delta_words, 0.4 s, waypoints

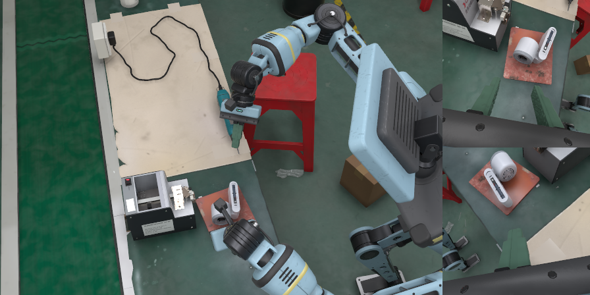R 10 1305 1010, -16 82 -55, -97 -1 26, 0. L -16 1283 704, -18 82 54, 95 0 31, 50. Camera 1416, -2 79 61, 100 3 0

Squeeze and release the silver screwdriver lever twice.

R right 19 up 11 away 162 tipaway 1 cw 25 tipright 1 L right 0
